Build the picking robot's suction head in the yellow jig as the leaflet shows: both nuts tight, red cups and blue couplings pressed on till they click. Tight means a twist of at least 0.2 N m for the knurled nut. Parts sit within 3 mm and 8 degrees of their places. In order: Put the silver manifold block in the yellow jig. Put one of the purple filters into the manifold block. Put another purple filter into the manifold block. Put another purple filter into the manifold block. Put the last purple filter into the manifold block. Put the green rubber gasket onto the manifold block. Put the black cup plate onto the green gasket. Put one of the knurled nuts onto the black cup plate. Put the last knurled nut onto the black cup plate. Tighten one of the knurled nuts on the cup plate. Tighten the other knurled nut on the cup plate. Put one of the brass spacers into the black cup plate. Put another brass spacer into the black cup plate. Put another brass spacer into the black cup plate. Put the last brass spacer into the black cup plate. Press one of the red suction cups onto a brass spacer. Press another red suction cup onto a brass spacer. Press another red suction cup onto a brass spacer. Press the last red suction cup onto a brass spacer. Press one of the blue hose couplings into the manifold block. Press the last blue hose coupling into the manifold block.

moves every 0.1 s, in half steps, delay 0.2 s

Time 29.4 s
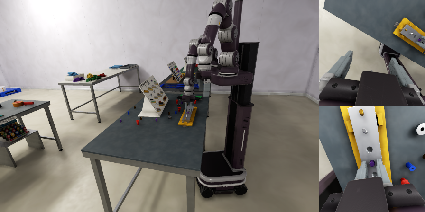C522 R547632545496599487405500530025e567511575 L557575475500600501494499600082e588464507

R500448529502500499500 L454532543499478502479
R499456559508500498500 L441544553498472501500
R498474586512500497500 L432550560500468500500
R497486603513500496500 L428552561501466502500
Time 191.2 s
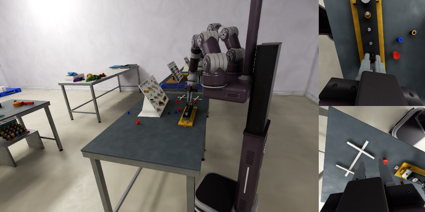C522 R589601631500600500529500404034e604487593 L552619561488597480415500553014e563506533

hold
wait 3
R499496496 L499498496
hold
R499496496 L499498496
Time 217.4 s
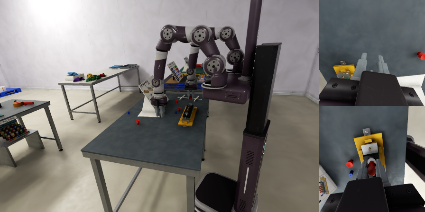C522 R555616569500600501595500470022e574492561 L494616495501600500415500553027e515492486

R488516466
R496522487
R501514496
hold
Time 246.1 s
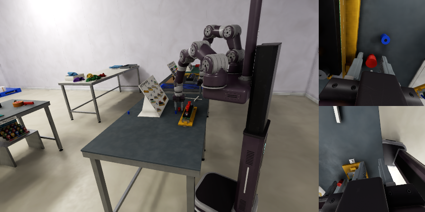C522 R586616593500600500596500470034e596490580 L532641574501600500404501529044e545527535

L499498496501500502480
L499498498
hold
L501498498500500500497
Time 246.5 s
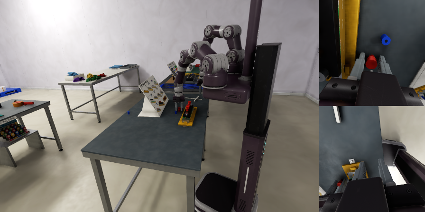C522 R586616592500600500596500470034e596490580 L532641574500600500404500529024e545527535

hold
hold
hold
hold
L499488498
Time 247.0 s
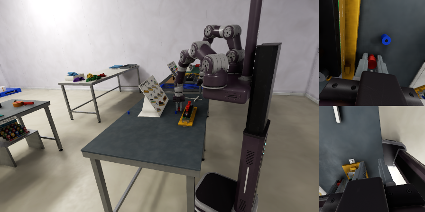C522 R586616592500600500596500470034e596490580 L532641574500600500404500529022e545527535

L499474498
L501452496
L502434493
L504426480
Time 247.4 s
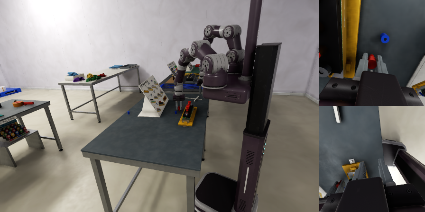C522 R586616593500600500596500470034e596490580 L532636574500600500404500529022e545522535

L511430459
L521444437499502498500
L534456423
L551464426
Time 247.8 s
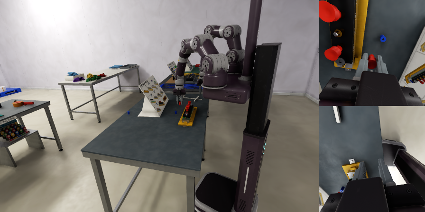C522 R586616592500600500596500470034e596490580 L534622566500600501404500529022e547506529

L564468441
L559482460
L544498472
L525512484
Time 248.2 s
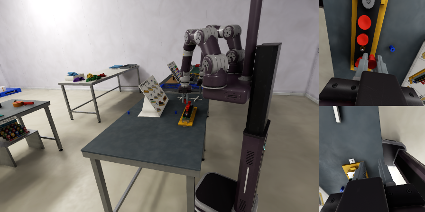C522 R586615592500600500596500470034e596490580 L545616554500600501405500530022e553496524

L510520493
hold
L501504498
L501498498
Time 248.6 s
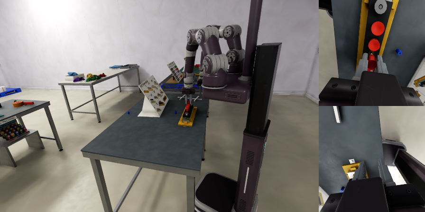C522 R586616593500600500596500470034e596490580 L549619553500600500405500530023e555498525

hold
hold
hold
L499502498
L501506498
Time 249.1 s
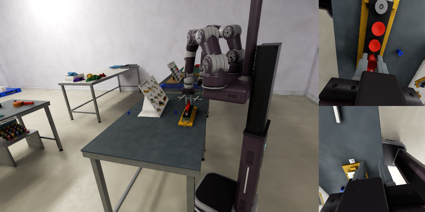C522 R586616592500600500596500470034e596490580 L549619553500600500405500530023e555498525

L501512498
L501516496
hold
L499502498500500500490
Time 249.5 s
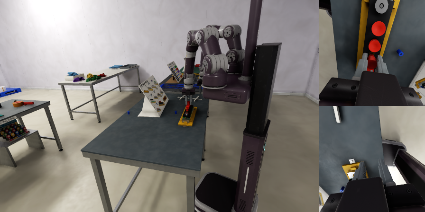C522 R586616592500600500596500470034e596490580 L549621553500600500405500530024e555500526

L499498498500500500490
hold
hold
hold
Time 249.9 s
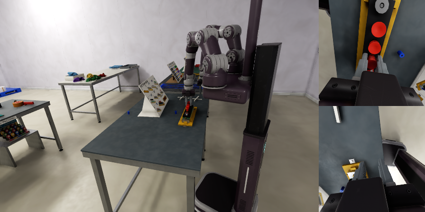C522 R586616592500600500596500470034e596490580 L549622553500600500405500530023e555501526

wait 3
L501502498
L501508498
L501512498
L499512498
L499512498
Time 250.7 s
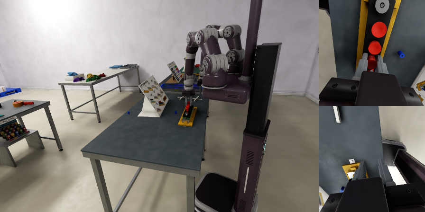C522 R586616592500600500596500470034e596490580 L549624553500600500405500530023e555502527

L499516498
hold
L499516498
hold
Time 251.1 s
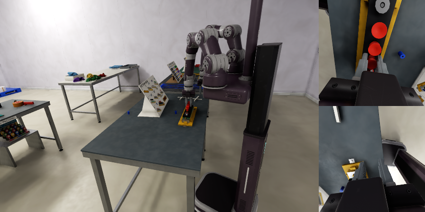C522 R586615592500600500596500470034e595490580 L549624553500600500405500530023e555502527

hold
L499504498
L499496498
L499494498
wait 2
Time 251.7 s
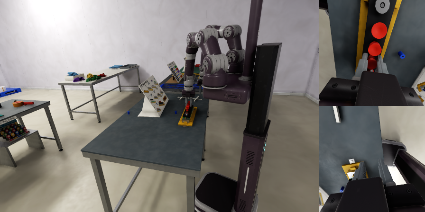C522 R586616593500600500596500470034e596490580 L549624552500600500405500530023e555502527

L501494498501500502511
hold
L501496498500500500500
hold
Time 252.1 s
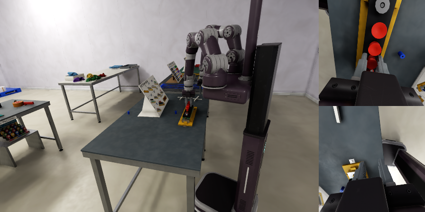C522 R586615592500600500596500470034e596490580 L549623553500600500405500530034e555501526

hold
hold
L499486496
L499470496
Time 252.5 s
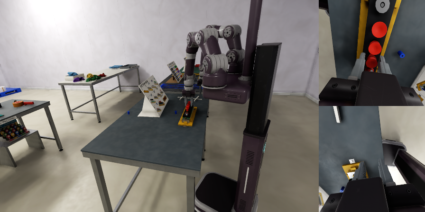C522 R586616592500600500596500470034e596490580 L549623553500600500404500530034e555501526

L496448495
L490438488
L472450477500502500500
L451474460
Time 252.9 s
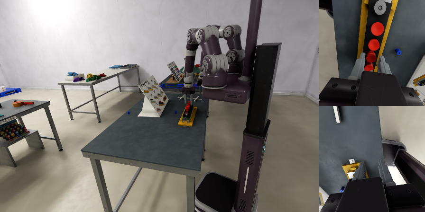C522 R586616592500600500596500470034e596490580 L548614552500600501404500530034e555493522

L430498446500502500500
L417510437498504501500
L409516433498504501500
L409516431498504501500
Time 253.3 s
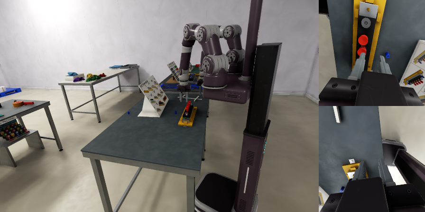C522 R586616592500600500596500470034e596490580 L534612542500600501405500532034e546490516

L411516431501504502500
L411516431501504502500
L411516431499504502500
L411516432499504502500
